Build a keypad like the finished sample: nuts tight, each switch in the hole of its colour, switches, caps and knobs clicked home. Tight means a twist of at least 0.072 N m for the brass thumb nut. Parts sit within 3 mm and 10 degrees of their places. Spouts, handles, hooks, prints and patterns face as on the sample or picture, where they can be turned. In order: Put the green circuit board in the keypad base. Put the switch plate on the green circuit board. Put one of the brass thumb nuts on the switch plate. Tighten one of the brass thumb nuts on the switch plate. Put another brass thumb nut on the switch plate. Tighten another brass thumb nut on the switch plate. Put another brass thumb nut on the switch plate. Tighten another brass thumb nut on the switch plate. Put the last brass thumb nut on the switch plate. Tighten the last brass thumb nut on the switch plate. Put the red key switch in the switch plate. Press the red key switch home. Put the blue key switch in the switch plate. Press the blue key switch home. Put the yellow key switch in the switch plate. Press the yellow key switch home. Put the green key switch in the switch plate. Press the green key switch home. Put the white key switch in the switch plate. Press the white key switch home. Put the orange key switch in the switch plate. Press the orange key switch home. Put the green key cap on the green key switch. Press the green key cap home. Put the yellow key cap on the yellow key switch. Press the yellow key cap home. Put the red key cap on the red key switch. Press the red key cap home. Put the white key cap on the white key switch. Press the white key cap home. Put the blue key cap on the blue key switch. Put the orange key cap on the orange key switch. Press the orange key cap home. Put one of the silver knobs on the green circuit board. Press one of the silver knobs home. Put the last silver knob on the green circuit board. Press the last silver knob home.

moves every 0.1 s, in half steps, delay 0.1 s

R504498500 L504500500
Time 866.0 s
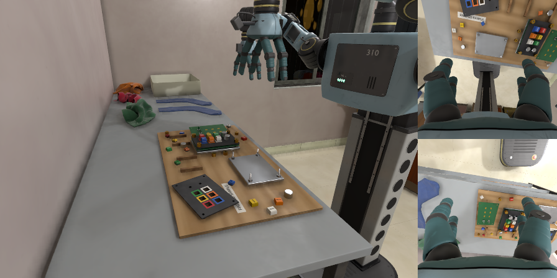C523 R540537513500600500541500409112t519434631i519566631m481566631r481434631e594489568 L534521411500600500459500591112t519566631i519434631m481434631r481566631e601479374

B504501496
B515502486
B529504473
R494502494 L494502494 B540505463
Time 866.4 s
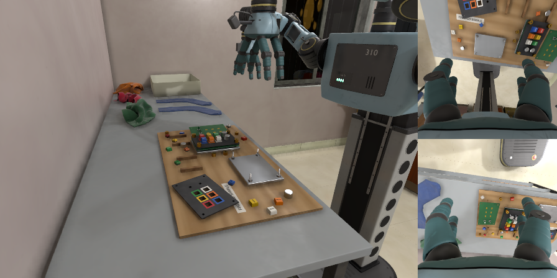C523 R539537515499600500538500407112t519434631i519566631m481566631r481434631e593489566 L529520413499600500462500593112t519566631i519434631m481434631r481566631e592479373

B544505460
B541504463
B530504472
B515502485
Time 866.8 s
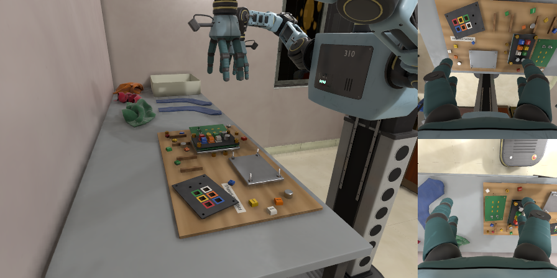C523 R528538516501600500528500404112t519434631i519566631m481566631r481434631e590489563 L507521416501600500472500596112t519566631i519434631m481434631r481566631e569479371

hold
hold
hold
hold
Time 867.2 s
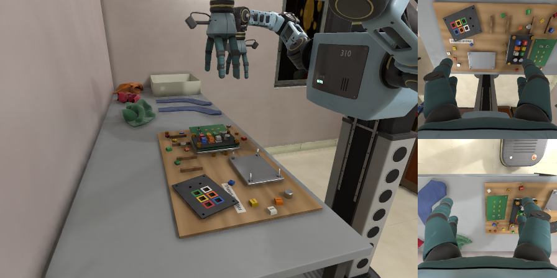C523 R530537518500600500527500404112t519434631i519566631m481566631r481434631e591489563 L509520417500600500473500596112t519566631i519434631m481434631r481566631e568479371

hold
hold
hold
hold
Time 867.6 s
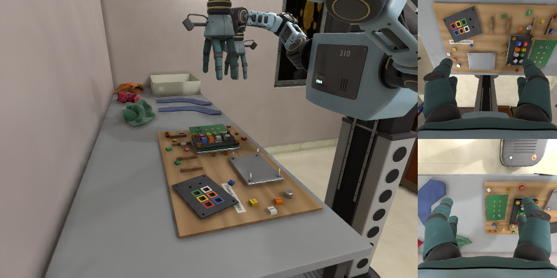C523 R529537517500600500527500404112t519434631i519566631m481566631r481434631e590489563 L507521417500600500473500596112t519566631i519434631m481434631r481566631e568479371

hold
hold
L509500479500508500500
L517498457500516500500
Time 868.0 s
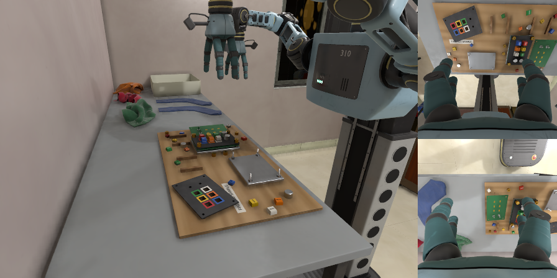C523 R529537517500600500527500404112t519434631i519566631m481566631r481434631e590489563 L508521416500600500474500597112t519566631i519434631m481434631r481566631e568479370

L530498422500528500500
L540498393500540500500
L546500368500550500500
L551500354500556500500
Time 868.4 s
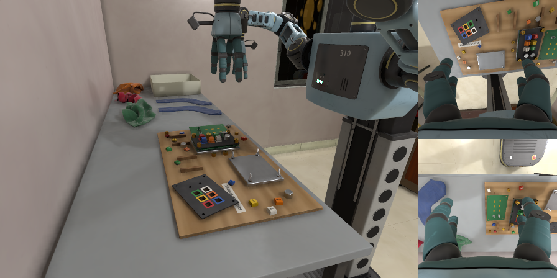C523 R529537517500600500527500404112t519434631i519566631m481566631r481434631e590489563 L513521401500600500494500600112t519566631i519434631m481434631r481566631e573480356

L555500346500558500500e572522390
L557504343500560498500e577526400
L557518345500560498500e579534408
L555536350500560498500
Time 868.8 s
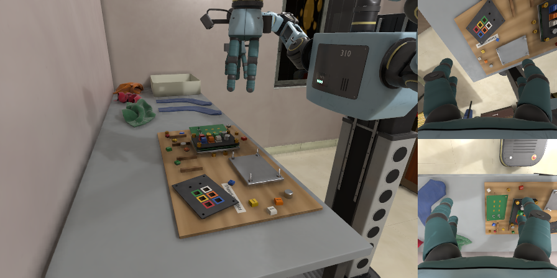C523 R529537517500600500527500404112t519434631i519566631m481566631r481434631e590489563 L521521376499600501527500596112t519566631i519434631m481434631r481566631e586484338

L550562360498560500500
L545588372498560500500
L538614395498560500500
L532632415498560498500
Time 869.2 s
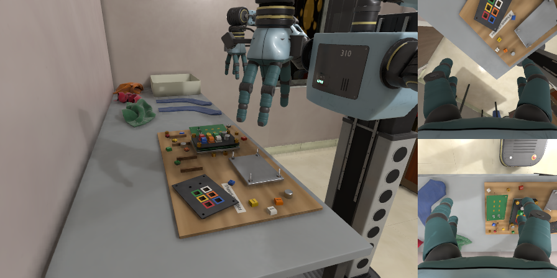C523 R529537517500600500527500404112t519434631i519566631m481566631r481434631e590489563 L528534354499600501558500581112t519566631i519434631m481434631r481566631e598494326

L524646438498560498500e540558469
L517650457498558500500e530552478
L514646471500542500500e515542487
L509634483500524500500e507538491
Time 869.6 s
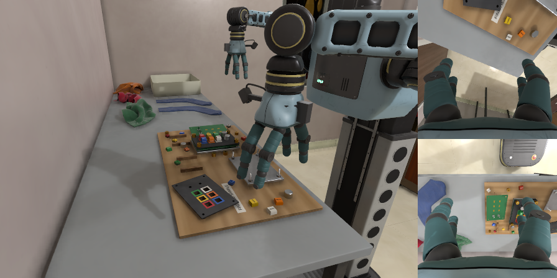C523 R529537517500600500527500404112t519434631i519566631m481566631r481434631e590489563 L531559345500600500581500559112t519566631i519434631m481434631r481566631e604504321

L507608491500510500500
L504582496
L504552498
L502528500
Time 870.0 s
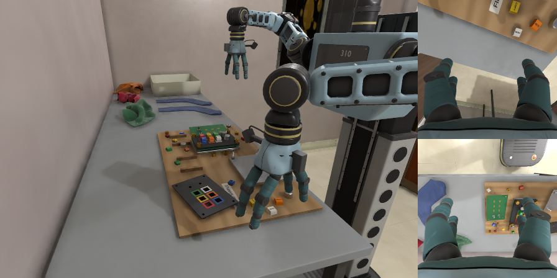C523 R529537517500600500527500404112t519434631i519566631m481566631r481434631e590489563 L531575344500600500583500555112t519566631i519434631m481434631r481566631e603508321

L502512500
hold
hold
hold
hold
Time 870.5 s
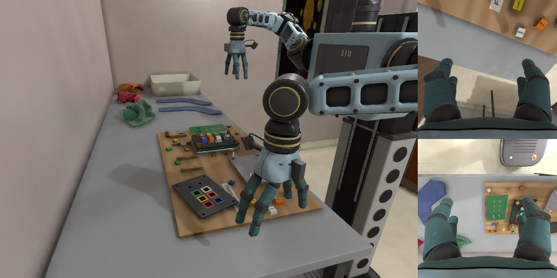C523 R529537517500600500527500404112t519434631i519566631m481566631r481434631e590489563 L531576344500600500583500555112t519566631i519434631m481434631r481566631e603509321

hold
L504498502
hold
hold
L502498500
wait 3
R502500500500496500500
R498502500498488500500
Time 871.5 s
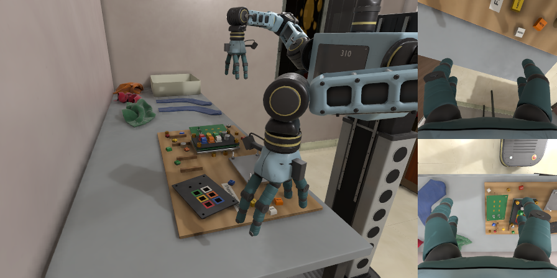C523 R529537517500600500527500404112t519434631i519566631m481566631r481434631e590489563 L532576344500600500583500555112t519566631i519434631m481434631r481566631e604509321

R496504502496478500500
R492506503492468501500
R488508503490456503500
R484512501488444503500e487530511
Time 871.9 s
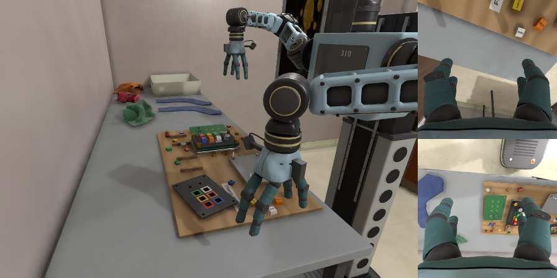C523 R528538517500600497539497408112t519434631i519566631m481566631r481434631e589491564 L532576344500600500583500555112t519566631i519434631m481434631r481566631e604509321

R482514499488434505500e481538511
R478518498488424507500e477542512
R476520496487414509500e475544510
R473524492487404511500e475544510
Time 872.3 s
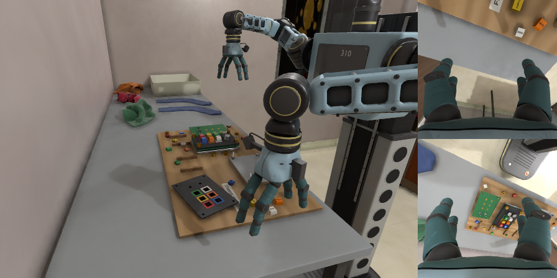C523 R524541517500600490571493430112t519434631i519566631m481566631r481434631e586497566 L532576344500600500583500555112t519566631i519434631m481434631r481566631e604509321

R471526488485396515500e468548506
R467528484485388517500e464546505
R464530481486380521500e460544501
R464532477488374523500e454544497
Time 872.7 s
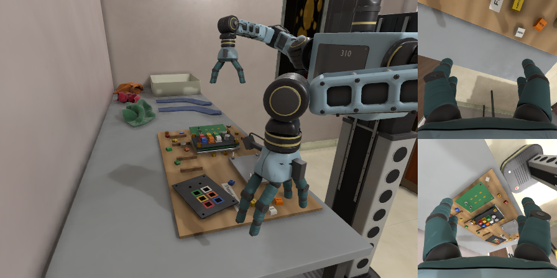C523 R519545515501598482599496484112t519434631i519566631m481566631r481434631e581505567 L532576344500600500583500555112t519566631i519434631m481434631r481566631e604509321

R464532473488368527500e452544496
R464532469490364529500e447540490
R461532465490360531500
R461534463492358533500
